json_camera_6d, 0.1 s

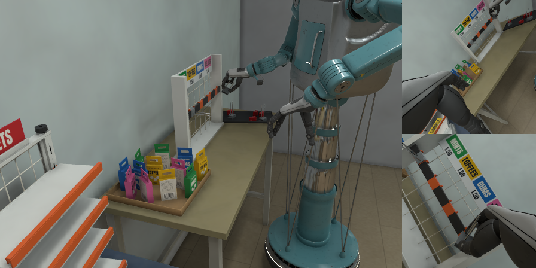R 127 -224 1654, -40 66 64, -90 -43 -12, 11, tips 16 28 124, 15 63 125, 7 45 62. L 266 10 988, 3 91 40, 81 21 -54, 96, tips 15 12 123, 21 -106 124, 4 -106 125. Base. Camera 703, -4 -91 -40
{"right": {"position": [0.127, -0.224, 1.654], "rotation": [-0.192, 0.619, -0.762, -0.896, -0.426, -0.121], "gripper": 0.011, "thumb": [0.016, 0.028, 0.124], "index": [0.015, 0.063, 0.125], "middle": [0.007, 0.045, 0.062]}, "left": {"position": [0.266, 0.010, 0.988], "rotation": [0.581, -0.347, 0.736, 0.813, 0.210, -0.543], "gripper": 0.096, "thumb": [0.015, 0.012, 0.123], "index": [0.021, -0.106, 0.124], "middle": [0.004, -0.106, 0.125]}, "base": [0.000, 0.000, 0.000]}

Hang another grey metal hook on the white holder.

{"right": {"position": [0.115, -0.221, 1.625], "rotation": [-0.059, 0.699, -0.713, -0.889, -0.361, -0.280], "gripper": 0.000, "thumb": [0.016, 0.038, 0.122], "index": [0.017, 0.050, 0.121], "middle": [0.007, 0.045, 0.062]}, "left": {"position": [0.266, 0.010, 0.989], "rotation": [0.581, -0.347, 0.736, 0.813, 0.210, -0.543], "gripper": 0.096, "thumb": [0.015, 0.012, 0.123], "index": [0.021, -0.106, 0.124], "middle": [0.004, -0.106, 0.125]}, "base": [0.000, 0.000, 0.000]}
